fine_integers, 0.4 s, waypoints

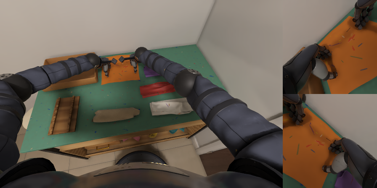R 715 52 796, 1 4 -100, 95 30 2, 57, tips 15 11 125, 21 83 125, 4 82 125, -13 83 122, -27 85 109. L 683 223 795, 2 -3 -100, -100 -2 -2, 58, tips 15 -10 124, 21 -83 125, 4 -83 126, -12 -83 122, -27 -85 109. Base. Head 0 58. Camera 119 0 1410, 53 0 -85, 0 -100 0
71474,5239,79585,-18515,-25137,-593,5715,1484,1051,12461,2117,8289,12510,415,8244,12517,-1256,8292,12183,-2717,8512,10898,68283,22260,79522,22453,-21929,567,5783,1470,-997,12420,2126,-8287,12501,382,-8274,12550,-1239,-8308,12162,-2748,-8517,10880,0,0,0,15,10135

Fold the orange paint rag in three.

71508,5187,78843,-18548,-25189,-527,5692,1497,1060,12463,2113,8307,12511,419,8255,12517,-1250,8281,12181,-2729,8462,10900,68220,22260,78696,22474,-21928,556,5737,1503,-1049,12430,2123,-8306,12501,387,-8240,12551,-1236,-8245,12161,-2743,-8493,10881,13,0,1,34,10128
